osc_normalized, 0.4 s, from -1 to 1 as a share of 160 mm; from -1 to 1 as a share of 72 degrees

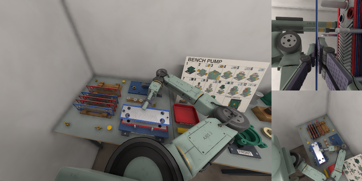R 488 9 115, -93 34 -15, 16 0 -99, 3. Base. Camera 234 13 517, 66 11 -74, 16 -99 0

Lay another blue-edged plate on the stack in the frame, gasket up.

[-0.001, 0.000, -0.168, 0.000, 0.000, 0.000, 1.00, 0.000, 0.000, 0.000]
